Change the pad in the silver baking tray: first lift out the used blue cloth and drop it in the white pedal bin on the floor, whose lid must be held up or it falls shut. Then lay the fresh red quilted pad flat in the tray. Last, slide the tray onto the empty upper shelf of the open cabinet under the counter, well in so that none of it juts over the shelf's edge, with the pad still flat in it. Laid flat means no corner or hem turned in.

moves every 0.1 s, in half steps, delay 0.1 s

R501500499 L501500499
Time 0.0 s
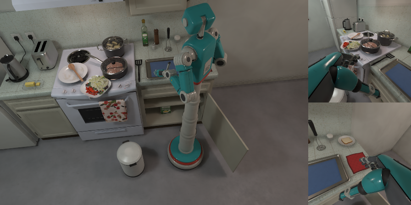C553 R546783577453578541576512564063t510492581i514569582m503570583r492570580l481569568e597765534 L490781528508562578600496493063t510508581i514431582m503430583r492430580l481431568e531763453

Re503500508
Re506498523
Re507496532 L500498500
R510490515517510500500e502498513 L486484517500504506500
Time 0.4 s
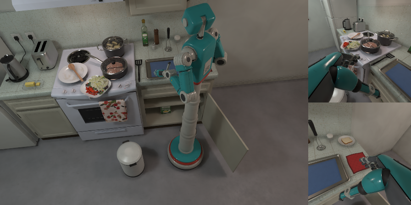C553 R546783576453578541576512564063t510492581i514569582m503570583r492570580l481569568e597765536 L490781528508562578600496493063t510508581i514431582m503430583r492430580l481431568e531763453

R524476538541526498500e491504483 L465462544497512514500
R530462546559534497500e490504479 L455446560494520520500
R526452542568530499500e494502497 L458438563493524521500
R519444532572520501500 L467434562492528523500
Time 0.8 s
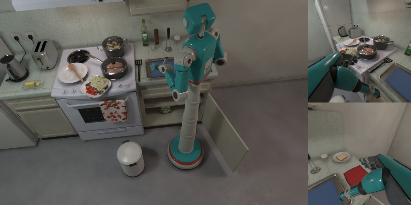C553 R551776585464560572586493550063t510492581i514569582m503570583r492570580l481569568e597765536 L483773538509565575598507482063t510508581i514431582m503430583r492430580l481431568e519767459

R511440523574512502500 L475430562490532527500
R500436511574500502500 L485428558488534530500
R487436499574490499500 L492428554486536531500
R474440489571480497500 L500430548485538533500
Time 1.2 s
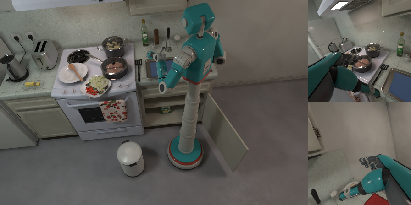C553 R552762590467513593589471536063t510492581i514569582m503570583r492570580l481569568e597765539 L478759551512574566588523458063t510508581i514431582m503430583r492430580l481431568e499766473

R462444479568472494500 L503434542483538534500
R449452469564464490500 L506438537483538534500
R439464462558456484500 L510442532483538534500
R432478455551452477500e492494548 L513446530485536535500
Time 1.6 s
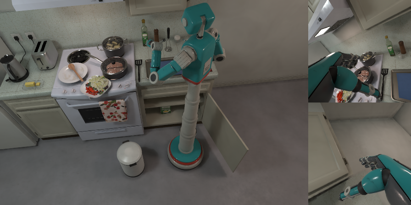C553 R542750585446472579578449535063t510492581i514569582m503570583r492570580l481569568e597765545 L478745560509585552565535432063t510508581i514431582m503430583r492430580l481431568e485756486

R426492450545448471500 L514448525485536535500
R422508448538448464500 L516452524485538535500
R419524448531448457500 L519456524483538534500
R419542451522450449500 L523462528485538533500
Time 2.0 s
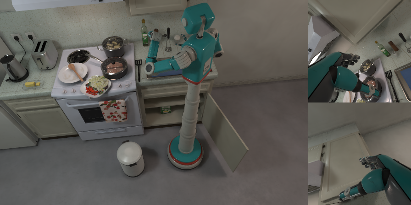C553 R524750573415469542548422540063t510492581i514569582m503570583r492570580l481569568e595764554 L481735566499592540533538414063t510508581i514431582m503430583r492430580l481431568e478745495

R420558455517454443500 L530468532485540530500
R428570462511462438500 L537474539483542528500
R438580472505470432500 L543480542482542527500
R446588483501478428500 L550488549482542527500
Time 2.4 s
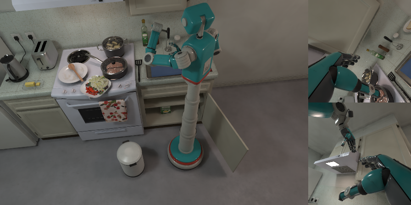C553 R507764564401506511498407538063t510492581i514570582m503570583r492570580l481569568e591763560 L487729574488595530497530405063t510508581i514431582m503430583r492430580l481431568e476734505

R455594495497484426500 L556496555482542527500
R469580500495490436500e484510490 L548502551486536523500
R483556500495496451500e489512483 L536506541492524517500
R489542497497498460500e490514476 L527508532494518514500e523472528
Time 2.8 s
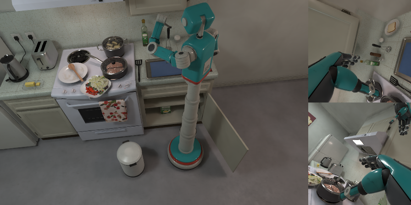C553 R499784564415552501452421537063t510492581i514570582m503570583r492570580l481569568e588764560 L497729586478595523466515407063t510508581i514431582m503430583r492430580l481431568e483725517

R490536496497496466500e484510485 L523510528494516514500e521466524
R487532499498496465500e475492531 L521510535496516516500e530464527
R489536503504498453500e460470584 L520512554500516523500e544462535
R493538513508502441500e447458594 L516514564504514527500e555464538
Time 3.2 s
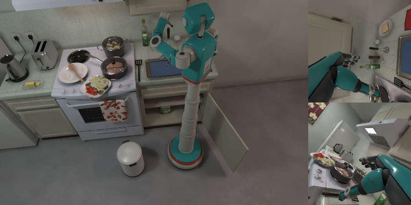C553 R496792563432573498431437536063t510492581i514570582m503570583r492570580l481569568e585765559 L501731595470593522454506412063t510508581i514431582m503430583r492430580l481431568e488719523

R490496518519506449500e466474551 L509508542506508520500e541478524
R483448514527508464500e442454561
R486448503521506479500e448452558 L500498492
R496476501511504491500e475472528
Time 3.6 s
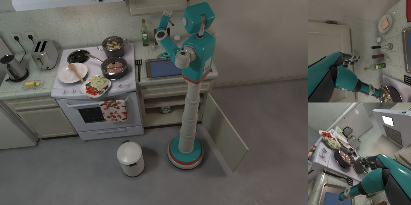C553 R494789568459590512416457533063t510492581i514570582m503570583r492570580l481569568e574757575 L503732603461588526449503414063t510508581i514431582m503430583r492430580l481431568e495714528

hold
hold
hold
hold
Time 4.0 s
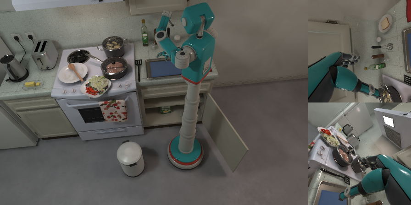C553 R494788568460591515415458532063t510492581i514570582m503570583r492570580l481569568e572754578 L502732603461588526449503414063t510508581i514431582m503430583r492430580l481431568e495714528

L501498493
R499498493 L500498489
hold
L501498490
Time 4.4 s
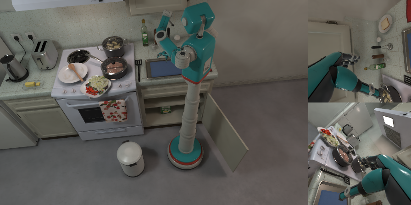C553 R494788568460591515415458532063t510492581i514570582m503570583r492570580l481569568e572754578 L503732603461588526449503414063t510508581i514431582m503430583r492430580l481431568e495714528

hold
hold
hold
R499496496500500503500
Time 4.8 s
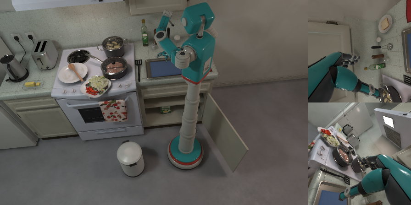C553 R494788568460591515415458532063t510492581i514570582m503570583r492570580l481569568e572754578 L503732602461588526449503414063t510508581i514431582m503430583r492430580l481431568e495714528

R493488493500498508500
R484480490497496517500
R479470485497496525500
R474458480497494534500
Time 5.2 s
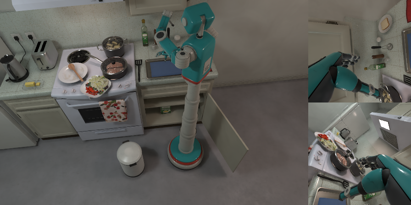C553 R491785567452587513419451531063t510492581i514570582m503570583r492570580l481569568e572755578 L503732602461588526449503414063t510508581i514431582m503430583r492430580l481431568e495714528

R473448476495488542500
R474442469495484545500e497506494
R478438462495478545500
R483436455495472545500
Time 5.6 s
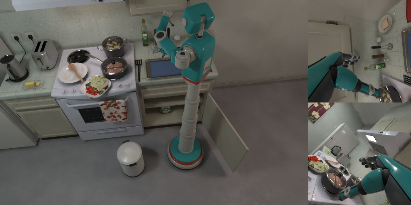C553 R485773561427568504435429527063t510492581i514570582m503570583r492570580l481569568e572757575 L503732602461588526449503414063t510508581i514431582m503430583r492430580l481431568e495714528

R490442448498468542500e500516483
R497452443502464535500
R504464442504462524500
R509480445509462511500e501514479
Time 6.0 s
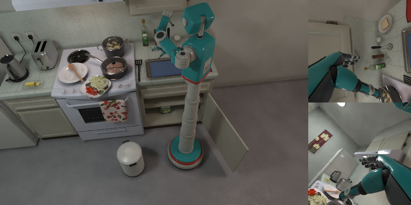C553 R483761550413545483452413514063t510492581i514570582m503570583r492570580l481569568e572760572 L503732602461588526449503414063t510508581i514431582m503430583r492430580l481431568e495714528

R510498450513466501500e501516476
R508518460515474490500e501516476
R505532475517484477500e501514479
R506542491517494469500e500512480
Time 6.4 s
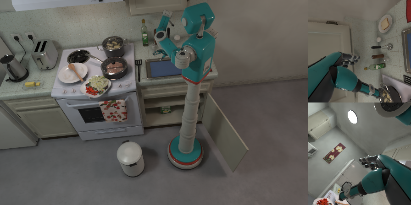C553 R485763541419550468449414495063t510492581i514570582m503570583r492570580l481569568e573763567 L503732602461588526449503414063t510508581i514431582m503430583r492430580l481431568e495714528

R504552510517508463500e501510482
R506556525514518460500e503508483
R507554538511528460500e503508483
R510550549511536463500e501508482
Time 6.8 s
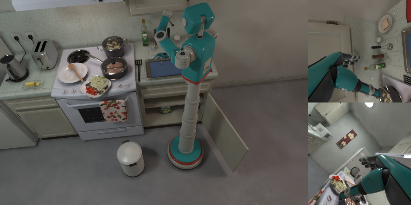C553 R486775546435573480427432491063t510492581i514570582m503570583r492570580l481569568e574766562 L503732602461588526449503414063t510508581i514431582m503430583r492430580l481431568e495714528

R513544555510540467500e503508483
R517536554507542473500e501506484
R520528551505542477500e501504487
R520520545506540483500e500504489
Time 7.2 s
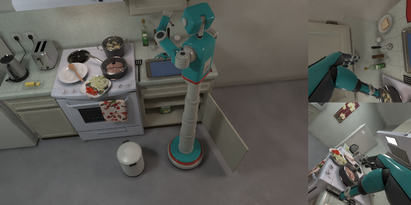C553 R490784559451587502414451512063t510492581i514570582m503570583r492570580l481569568e576768558 L503732602461588526449503414063t510508581i514431582m503430583r492430580l481431568e495714528

R519512538504532487500e499504493
R514508528503524491500e497502494
R510504515501516496500e497500497
R504502504501508499500
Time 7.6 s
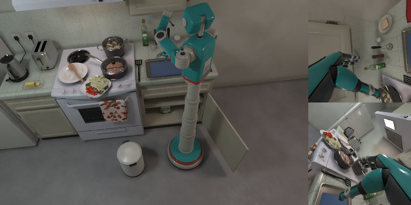C553 R493787567460591514415458530063t510492581i514570582m503570583r492570580l481569568e576769555 L503732602461588526449503414063t510508581i514431582m503430583r492430580l481431568e495714528

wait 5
R500498494
hold
hold
hold
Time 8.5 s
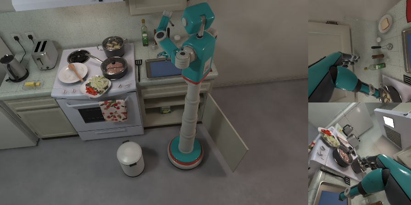C553 R494788568460591515415458532063t510492581i514570582m503570583r492570580l481569568e576769555 L503732602461588526449503414063t510508581i514431582m503430583r492430580l481431568e495714528

R501504496e496506499 L500506494e506512503
R501518496e496524490 L500518494e509534506
R501534496e494540486 L501534493e510556507
R500544497e493548484 L501546493e511564506
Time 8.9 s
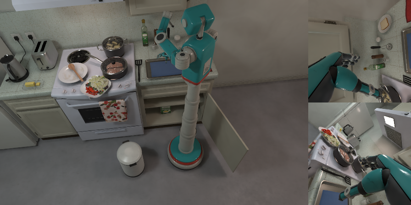C553 R494791568460591515415458532063t510492581i514570582m503570583r492570580l481569568e576771553 L503735602461588526449503414063t510508581i514431582m503430583r492430580l481431568e495717528

R500548497e493548484 L500548494e511564506
R500544494e494546486 L500544494e511558506
R501532496e494544492 L503532494e511548506
R501516496e493528493 L503516494e511530506
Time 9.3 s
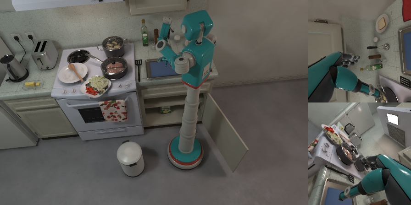C553 R494800568460591515415458532063t510492581i514570582m503570583r492570580l481569568e576781550 L503745602461588526449503414063t510508581i514431582m503430583r492430580l481431568e497731529

Re494510497 Le507510504
hold
hold
hold
R500504497 L500504494
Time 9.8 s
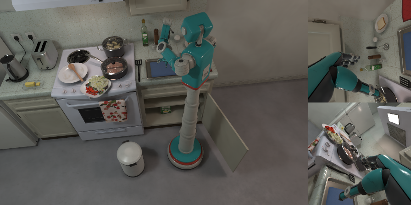C553 R494802568460591515415458532063t510492581i514570582m503570583r492570580l481569568e575785548 L503746602461588526449503414063t510508581i514431582m503430583r492430580l481431568e498735530

R500510497e496512501 L500510494e504512501
R500518497e494522500 L500518494e506522503
R501524496e494528500 L500524494e504526501
R501528496e496532501 L500528494e503530503
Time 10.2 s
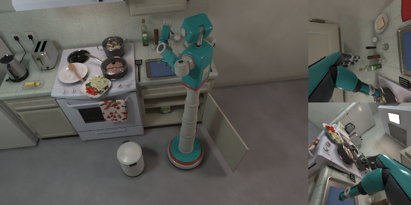C553 R494804568460591515415458532063t510492581i514570582m503570583r492570580l481569568e575787548 L503749602461588526449503414063t510508581i514431582m503430583r492430580l481431568e499738530

R500534497e496538501 L500534494e503536503
R500542497e496542501 L503542494e501542501
R500548497e497542500 L503548494e501548501
R501552496e497542500 L500552494e501550501
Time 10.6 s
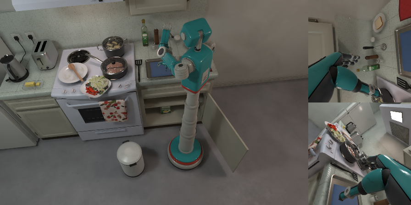C553 R494812568460591515415458532063t510492581i514570582m503570583r492570580l481569568e575795547 L503757602461588526449503414063t510508581i514431582m503430583r492430580l481431568e499746530

R501548496e497542500 L500548494e501548501
R500542497e496542501 L500542494e501542501
R500538497e496542501 L501538496e501538501
R500538497e496542501 L501538496e501540501
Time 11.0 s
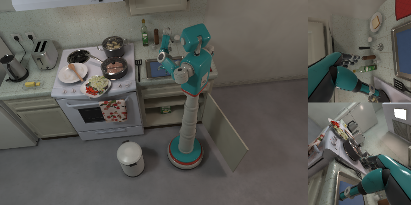C553 R494823568460591515415458532063t510492581i514570582m503570583r492570580l481569568e575804547 L503767602461588526449503414063t510508581i514431582m503430583r492430580l481431568e499757530

R501540496e497542503 L500540494e501542501
R501542496e497542503 L500542494e501542501
R500542497e496542501 L500542494e501542501
R500540497e496542501 L503540494e501540501
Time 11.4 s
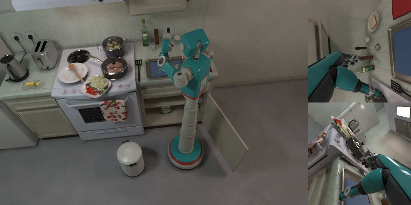C553 R494832567460591515415458532063t510492581i514570582m503570583r492570580l481569568e575813547 L503776602461588526449503414063t510508581i514431582m503430583r492430580l481431568e499766530

R500540497e496542501 L503540494e500542503
R501540496e497542503 L500540494e500542503
R501540496e497542503 L500540494e500540503
R500542497e496542501 L501542496e500542503
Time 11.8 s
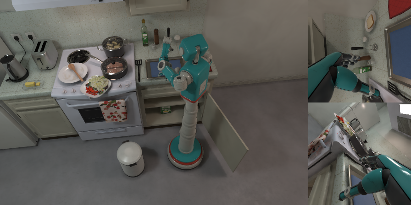C553 R494841568460591515415458532063t510492581i514570582m503570583r492570580l481569568e575822546 L503786602461588526449503414063t510508581i514431582m503430583r492430580l481431568e499776531

R500540497e496542501 L501540496e500542503
R500540497e497542503 L500540494e500540503
R501538496e497542503 L500538494e500540503
R501542496e497542503 L500542494e500542503
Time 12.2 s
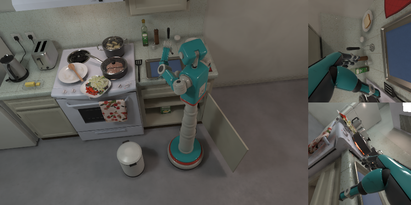C553 R494850568460591515415458532063t510492581i514570582m503570583r492570580l481569568e575831546 L503795602461588526449503414063t510508581i514431582m503430583r492430580l481431568e498785531

R500542497e496542501 L501542496e500542503
R500540497e496542501 L501540496e500540503
R500538497e497542503 L501538496e500540503
R500542497e497542503 L500540494e500542503
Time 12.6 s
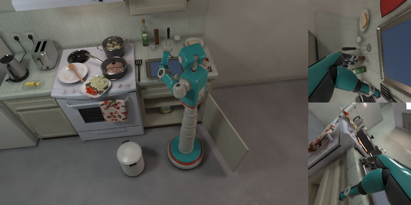C553 R494859567460591515415458532063t510492581i514570582m503570583r492570580l481569568e575841546 L503804602461588526449503414063t510508581i514431582m503430583r492430580l481431568e498794531

R500540497e497542503 L500540494e500542503
R500538497e497542503 L499540496e500540503
R501540499e497542503 L501540496e500540503
R503542497e497542500 L501542496e500542503
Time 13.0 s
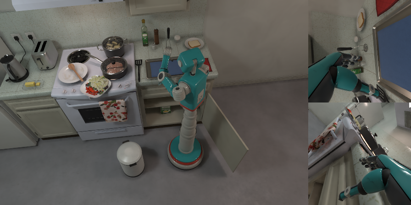C553 R494868567460591515415458532063t510492581i514570582m503570583r492570580l481569568e575850546 L503813602461588526449503414063t510508581i514431582m503430583r492430580l481431568e497804532

R501540496e496542501 L501540496e500542503
R500538497e494542503 L501538496e499540504
R500538497e496542504 L500538494e497540503
R500542497e496542501 L499542496e497544503
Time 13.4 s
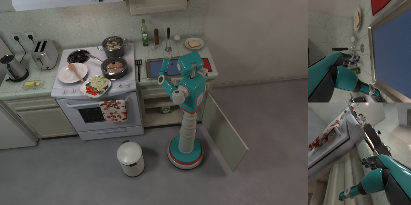C553 R494877567461591515415458532063t510492581i514570582m503570583r492570580l481569568e575859546 L503822602461588526449503414063t510508581i514431582m503430583r492430580l481431568e497813532

R500540497e496542501 L500540497e500542503
R500540497e497542503 L501540496e499542504
R501540499e497542503 L501540496e497544503
R501542499e496542501 L500542494e497544503
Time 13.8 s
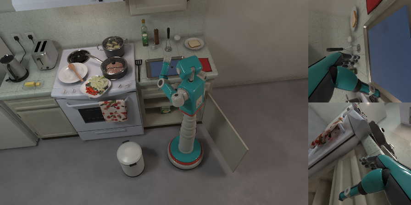C553 R494886567460591515415458532063t510492581i514570582m503570583r492570580l481569568e575868546 L503831602461588526449503414063t510508581i514431582m503430583r492430580l481431568e497823532

R500540497e496542501 L501538496e499542504
R500540497e496542501 L501538496e499542504
R500538497e496542501 L501538496e499542504
R501532496e497542503 L499534496e499538504
